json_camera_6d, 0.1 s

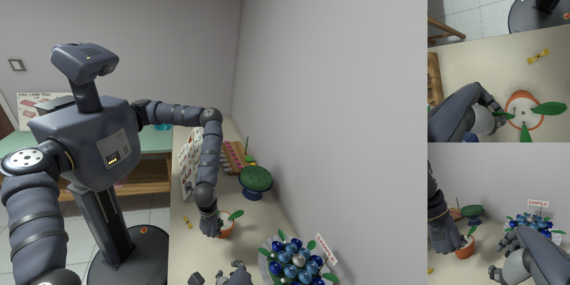R 41 374 561, -21 27 94, 88 -37 30, 17, tips 15 24 124, 16 69 125, 6 43 74, -10 40 66, -21 39 60. L 18 320 756, 56 34 76, 48 -88 5, 0, tips 15 -40 125, 16 -55 126, 6 -43 68, -10 -41 61, -21 -40 55. Base. Camera 802, 5 -84 -53
{"right": {"position": [0.041, 0.374, 0.561], "rotation": [-0.434, -0.886, 0.160, 0.877, -0.375, 0.302], "gripper": 0.017, "thumb": [0.015, 0.024, 0.124], "index": [0.016, 0.069, 0.125], "middle": [0.006, 0.043, 0.074], "ring": [-0.010, 0.040, 0.066], "little": [-0.021, 0.039, 0.060]}, "left": {"position": [0.018, 0.320, 0.756], "rotation": [-0.682, -0.335, 0.650, 0.476, -0.878, 0.046], "gripper": 0.000, "thumb": [0.015, -0.040, 0.125], "index": [0.016, -0.055, 0.126], "middle": [0.006, -0.043, 0.068], "ring": [-0.010, -0.041, 0.061], "little": [-0.021, -0.040, 0.055]}, "base": [0.000, 0.000, 0.000]}

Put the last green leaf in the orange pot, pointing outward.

{"right": {"position": [0.041, 0.374, 0.561], "rotation": [-0.434, -0.886, 0.160, 0.877, -0.375, 0.302], "gripper": 0.017, "thumb": [0.015, 0.024, 0.124], "index": [0.015, 0.069, 0.125], "middle": [0.006, 0.044, 0.074], "ring": [-0.010, 0.040, 0.066], "little": [-0.021, 0.039, 0.060]}, "left": {"position": [0.019, 0.322, 0.759], "rotation": [-0.683, -0.335, 0.650, 0.476, -0.878, 0.047], "gripper": 0.000, "thumb": [0.017, -0.045, 0.123], "index": [0.017, -0.050, 0.124], "middle": [0.006, -0.043, 0.068], "ring": [-0.010, -0.041, 0.061], "little": [-0.021, -0.040, 0.055]}, "base": [0.000, 0.000, 0.000]}
